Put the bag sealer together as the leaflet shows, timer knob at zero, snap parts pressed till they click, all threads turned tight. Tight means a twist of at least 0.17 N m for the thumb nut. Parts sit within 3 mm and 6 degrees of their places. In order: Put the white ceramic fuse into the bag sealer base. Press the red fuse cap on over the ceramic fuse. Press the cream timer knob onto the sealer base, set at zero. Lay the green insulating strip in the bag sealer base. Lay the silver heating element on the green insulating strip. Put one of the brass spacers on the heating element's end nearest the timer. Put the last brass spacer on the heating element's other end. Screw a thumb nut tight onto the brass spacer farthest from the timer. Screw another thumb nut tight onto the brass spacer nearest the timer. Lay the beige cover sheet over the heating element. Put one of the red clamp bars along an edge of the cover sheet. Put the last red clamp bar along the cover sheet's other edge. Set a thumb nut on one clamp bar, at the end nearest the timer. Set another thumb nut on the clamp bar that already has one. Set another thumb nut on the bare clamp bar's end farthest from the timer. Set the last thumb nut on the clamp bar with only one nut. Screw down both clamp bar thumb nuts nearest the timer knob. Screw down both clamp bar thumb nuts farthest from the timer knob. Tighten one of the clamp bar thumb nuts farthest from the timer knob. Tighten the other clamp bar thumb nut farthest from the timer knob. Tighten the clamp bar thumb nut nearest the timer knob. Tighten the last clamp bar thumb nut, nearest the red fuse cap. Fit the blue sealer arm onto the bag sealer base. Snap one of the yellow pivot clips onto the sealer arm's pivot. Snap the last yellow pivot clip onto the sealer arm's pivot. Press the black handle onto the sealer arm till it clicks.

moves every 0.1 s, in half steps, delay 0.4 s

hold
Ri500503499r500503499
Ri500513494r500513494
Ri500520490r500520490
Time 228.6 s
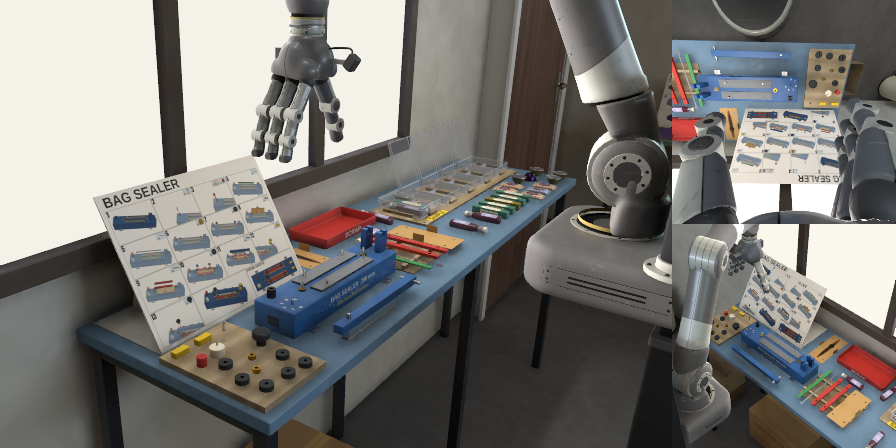C520 R490559522500600500442500418152t500408676i530590678m500590678r470590678e587474517

Ri500528483r500528483
Ri500521485r500521485
Ri500511491r500511491
Ri500505496r500505496
hold
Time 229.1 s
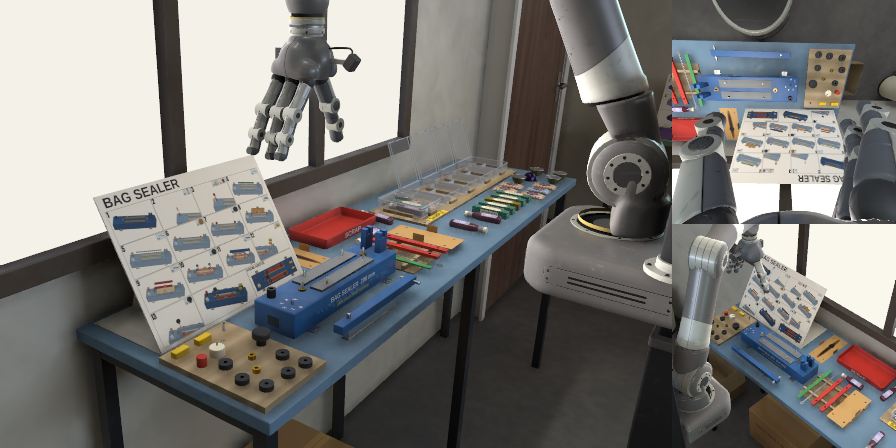C520 R490559522500600500442500418152t500408676i530606671m500590678r470606671e587474517

Rt500501500i500507494m500499500r500507494
Rt500509500m500491500
R500502500t500512500m500488500
R500504500t500511499m500489499
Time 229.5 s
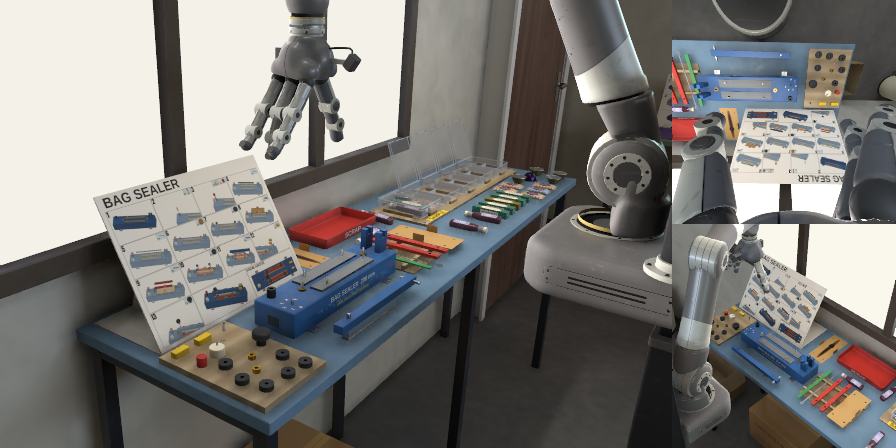C520 R490559522500600500442500418152t500407676i530620661m500590678r470620661e587474517

Rt500509499m500490499
Rt500507500m500489500
Rt500507500m500488500
Rt500507500m500488500
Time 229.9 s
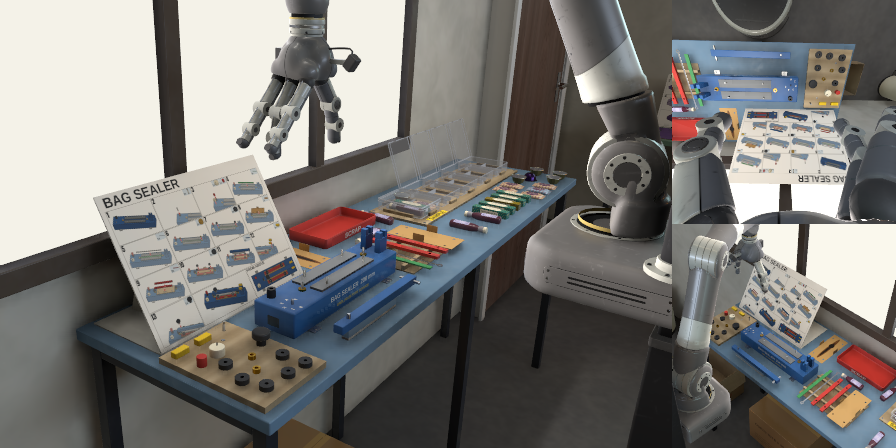C520 R490559522500600500442500418139t500417677i530624657m500579679r470624657e587474517

Rt500507500m500488500
Rt500508500m500488500
Rt500508499m500488500
Rt500509500m500488500
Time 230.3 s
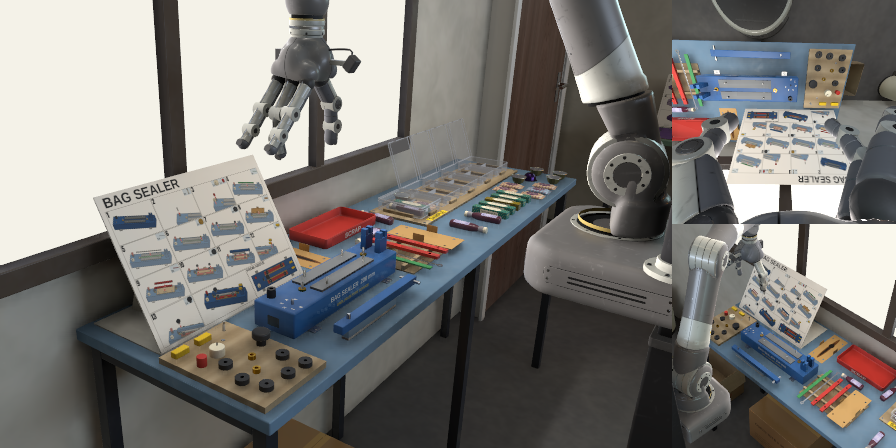C520 R490559522500600500442500418114t500427676i530625657m500564678r470625657e587474517

Rt500509500m500488500
Rt500510500m500488500 B493500500
Rt500510500m500488500 B480500501
Rt500510500m500488500 B466500501
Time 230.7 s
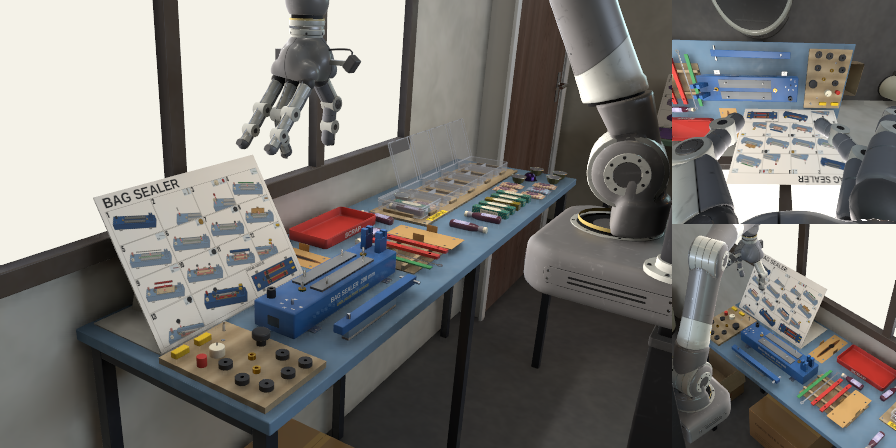C520 R490559522500600500442500418091t500436676i530625657m500550678r470625657e587474517

Rt500510500m500488500 B454500502
Rt500511500m500488500 B446500502
Rt500512500m500488500 B443500502
Rt500512500m500489500 B444500502
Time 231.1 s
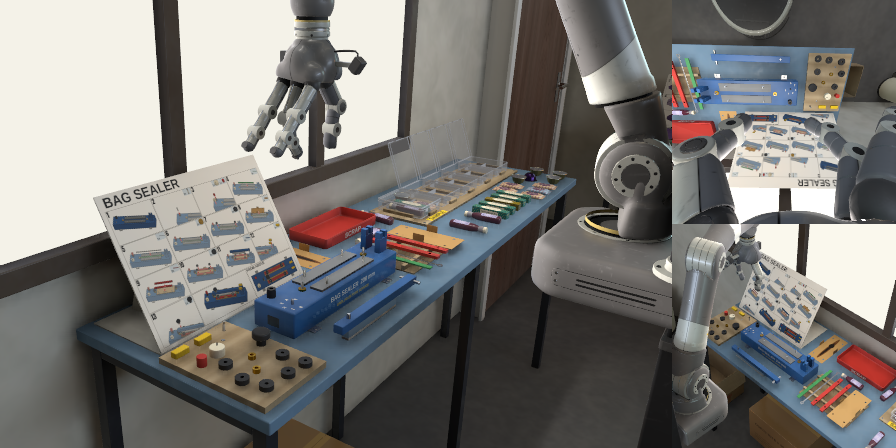C520 R496560518500600500442500418066t500446676i530625657m500535678r470625657e594474512

Rt500512500m500495500 B448500502
Rt500513500m500496500 B457500502
Rt500513500 B469500501
Rt500513500 B484500501
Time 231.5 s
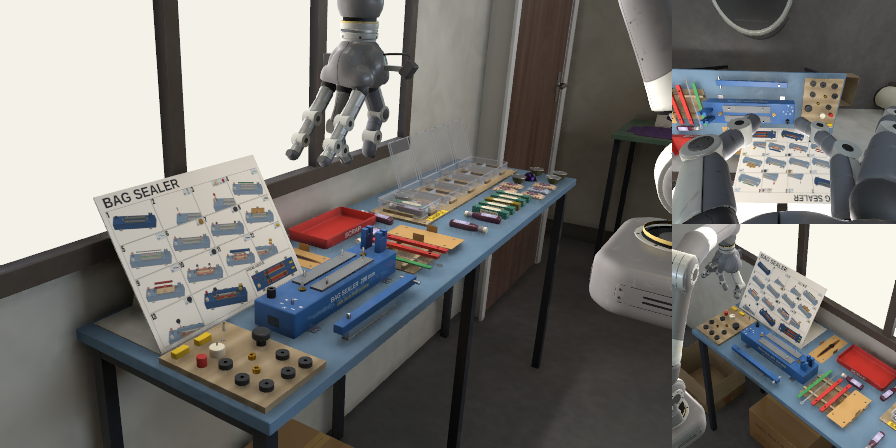C520 R514559504500600500443500418042t500457676i530625657m500523678r470625657e609474501

Rt500504499m500495498 B496500505
Rt500512495i500497503m500480491r500497503 B501500518
Rt500503499i500499500m500498499r500499500 B501500534
R502498494t500511497i500498502m500489496r500498502 B500500549
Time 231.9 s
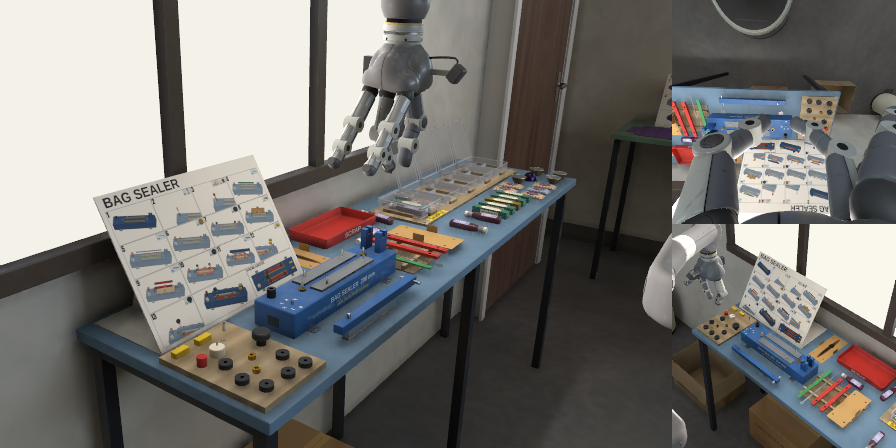C520 R528559494500600500443500418023t500471676i530625657m500518678r470625657e624474490

Rt500499502i500502498m500512505r500502498 B500500560
R500500497t500502500i500499500m500499500r500499500 B500500565
Rt500497502i500501499m500511504r500501499 B500500564
Ri500504496r500504496 B500500559
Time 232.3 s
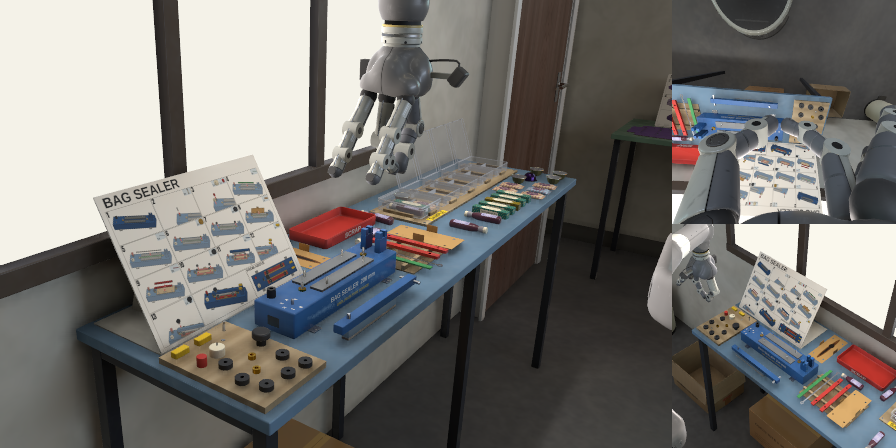C520 R526559484500600500449500414004t500480674i530622659m500508674r470622659e624474487

Ri500503497r500503497 B500500549
R499500503i500504496r500504496 B500500534
Ri500505496r500505496 B500500516
R499500505i500505496r500505496 B505500503
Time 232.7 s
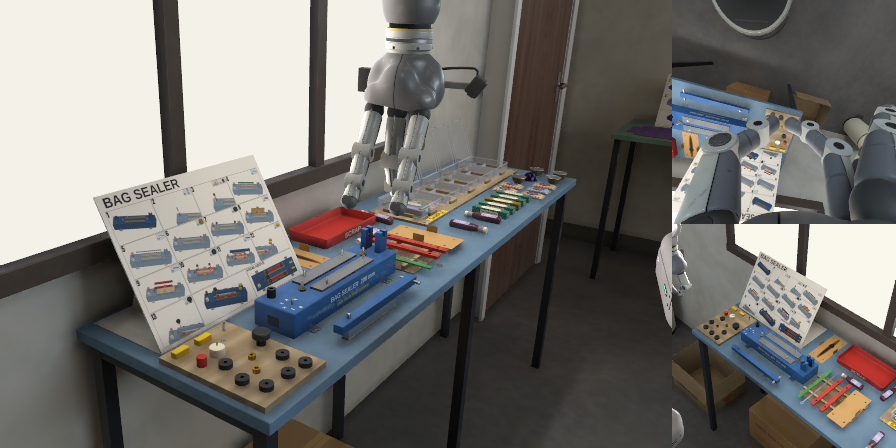C520 R527559454500600500467500406008t500481675i530620661m500513677r470620661e622474477

B516500498
B530500497
B542500495
B551500494
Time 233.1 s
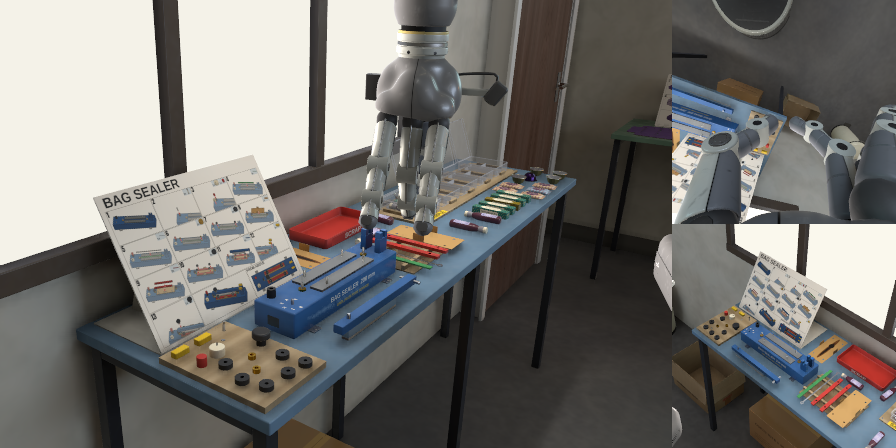C520 R529559441500600500475500403014t500480676i530623659m500517678r470623659e621474471

B557499494
B559499494
B558500496
B553500497
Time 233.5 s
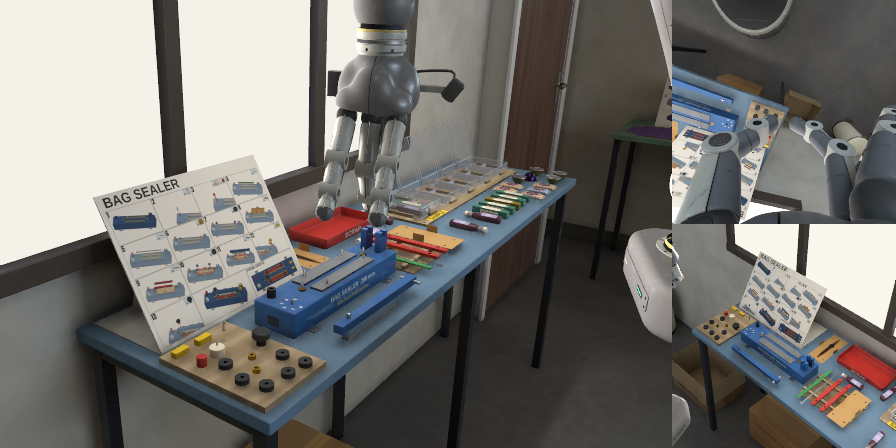C520 R514559447500600500474500403014t500480676i530623658m500517678r470623658e610474474

B544500496
B532500497
B519500498
hold
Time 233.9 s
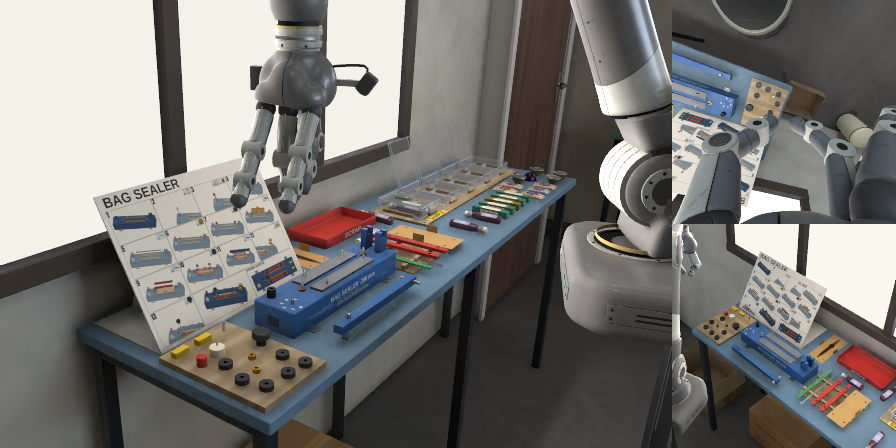C520 R488559456500600500473500404014t500480676i530623658m500517678r470623658e585474482

hold
hold
hold
hold
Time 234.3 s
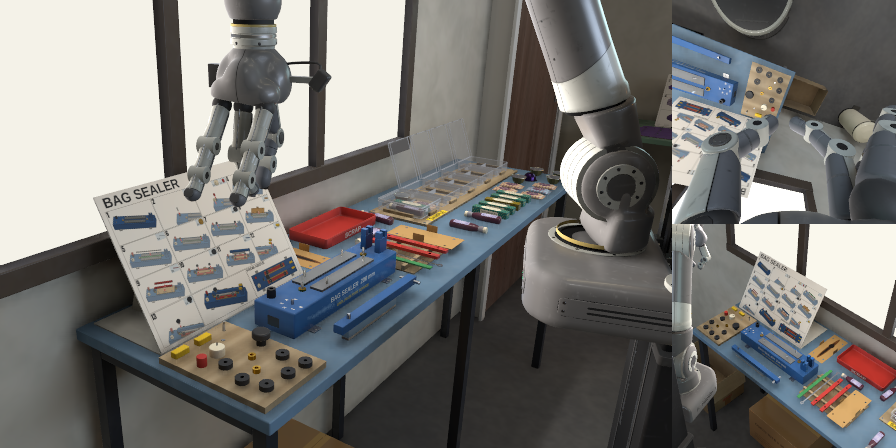C520 R476560461500600500472500404014t500480676i530623658m500517678r470623658e570474487

hold
R498510508
R490524518
R484548534498498501500
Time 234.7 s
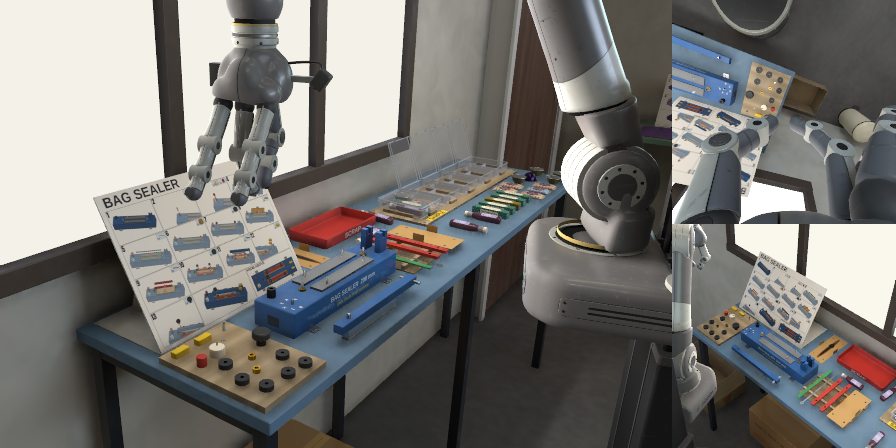C520 R477559460500600500472500404014t500480676i530623658m500517678r470623658e571474487

R477570550498496501500
R472586560497496499500
R469592563496496500500
R468594565497496502500
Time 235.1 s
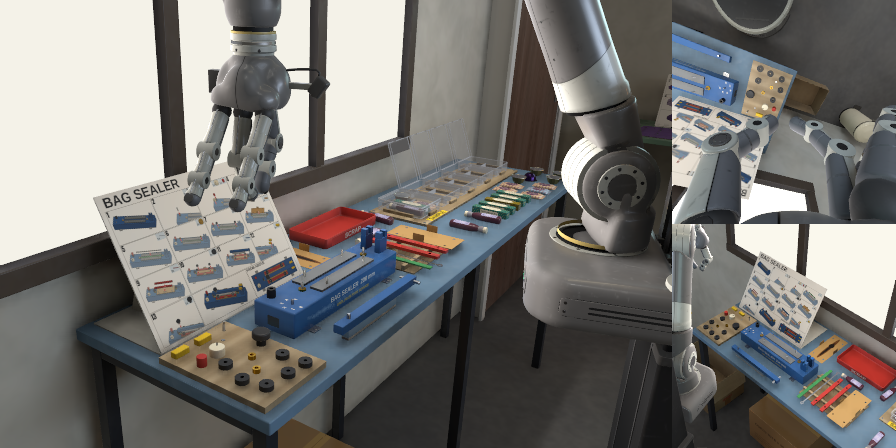C520 R476563463500600500472500404014t500480676i530623658m500517678r470623658e570474487

R471594566498496504500
R471594566498494504500
R469594567497494502500
R469594567
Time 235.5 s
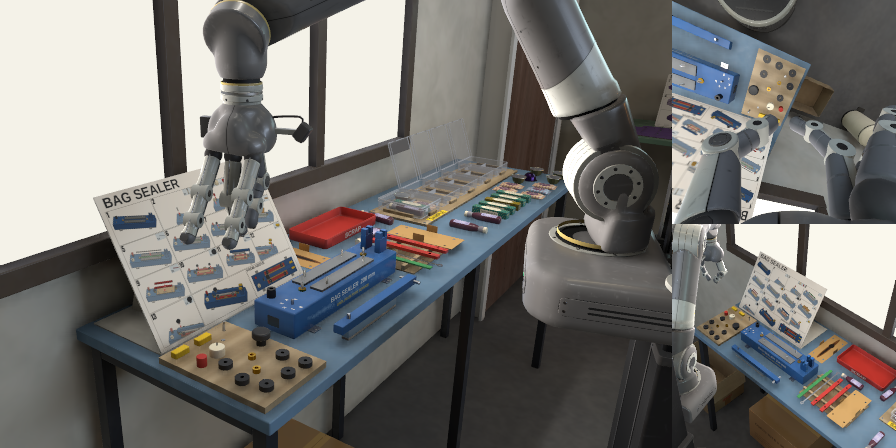C520 R469582476500600497475498403014t500480676i530623658m500517678r470623658e562478492

R468596565498496501500
R467594564498496504500
R468594565498496504500
R474588559498496504500
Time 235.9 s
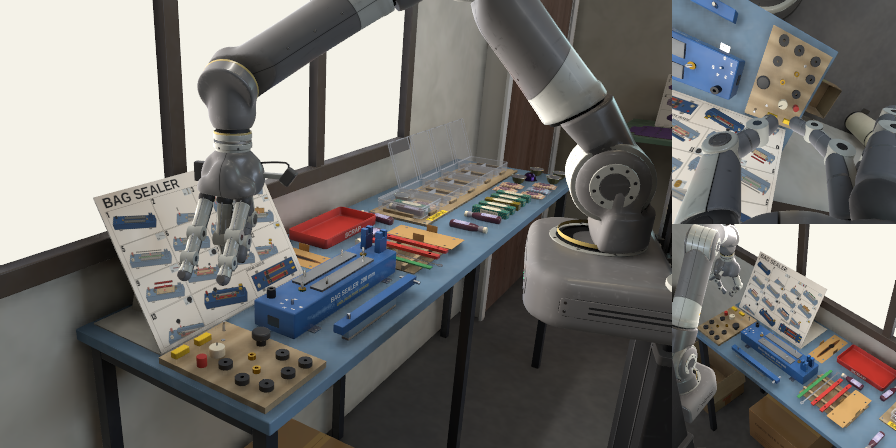C520 R463603490500600495479496402014t500480676i530623658m500517678r470623658e551486499

R477580550499496503500
R487558527
R495536508
R500516500i500502498r500502498
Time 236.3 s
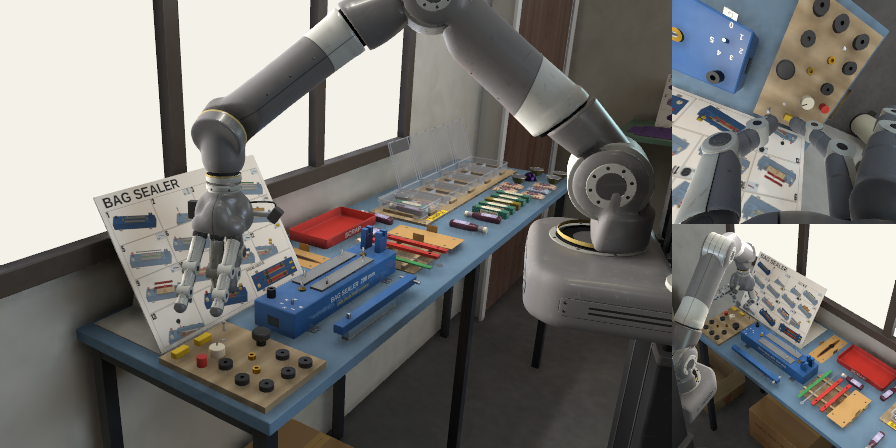C520 R456624504500600494482494402014t500480676i530623658m500517678r470623658e539499508

R500506500
hold
hold
hold
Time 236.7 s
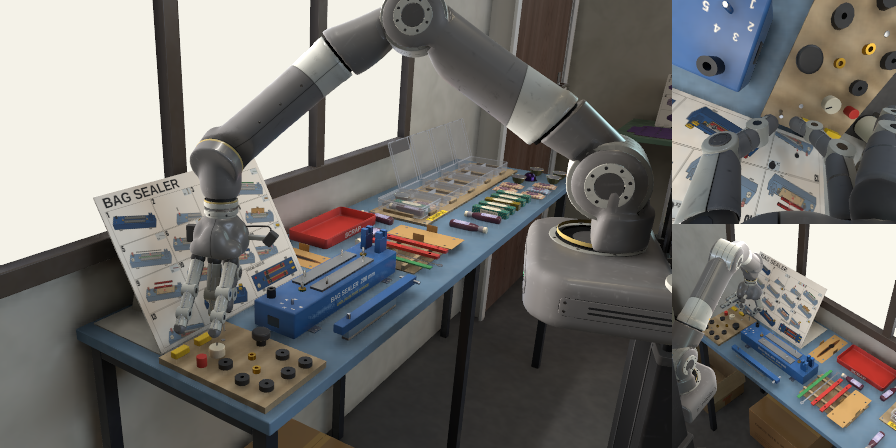C520 R453636509499600493484493402014t500480676i530623658m500517678r470623658e534508512

hold
R500512500
R501522502
R501528502
R500526500t500504500i500502498m500495500r500502498
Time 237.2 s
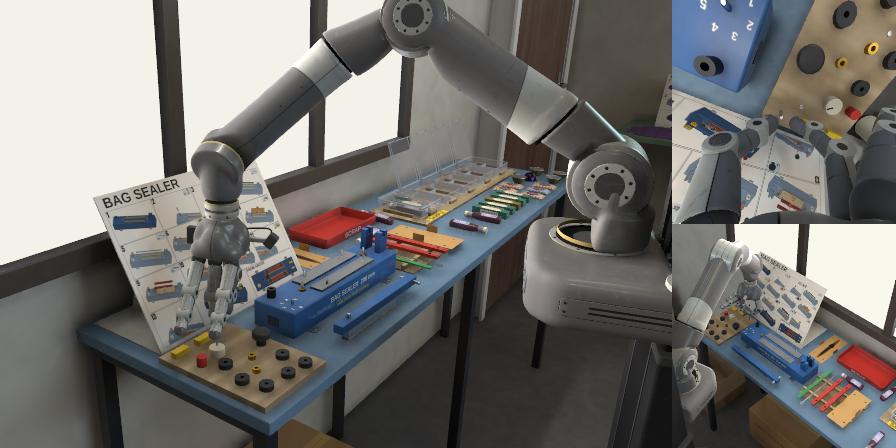C520 R453636510499600493484493402014t500480676i530623659m500517678r470623659e533508512

R500514500
Rt500504500m500494500
Rt500504500m500494499
R500500500t500504501m500494500
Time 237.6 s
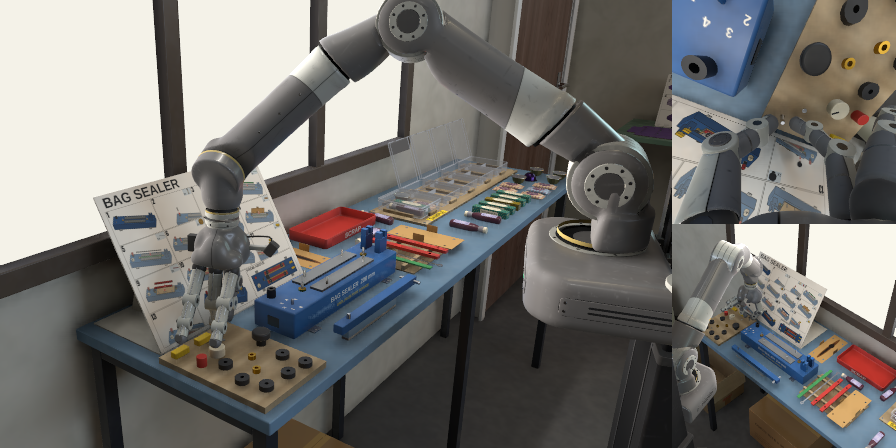C520 R453641510499600493483493402014t500480676i530623659m500517678r470623659e532510513

Rt500501500m500498499
Rt500503498i500501499m500494497r500501499
Ri500497503m500493496r500497503
Rt500505498i500494504m500492497r500494504
